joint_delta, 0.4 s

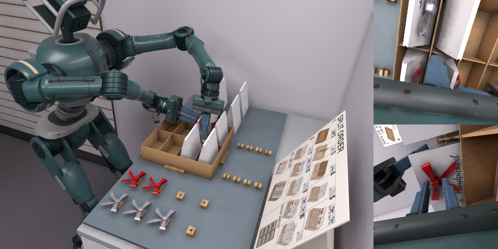R joints 98 -21 -124 90 -156 90 38, 491 162 127, 98 12 -19, -19 -2 -98, 24. L joints 103 28 -109 75 -65 69 -41, 559 116 127, 3 -26 -97, -99 -13 1, 0. Torso joints 339. Base. Camera 971 -744 778, -41 72 -55, 86 50 1

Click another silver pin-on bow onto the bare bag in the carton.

R547602567655582498471500 L490407509438506496534501 B500500500
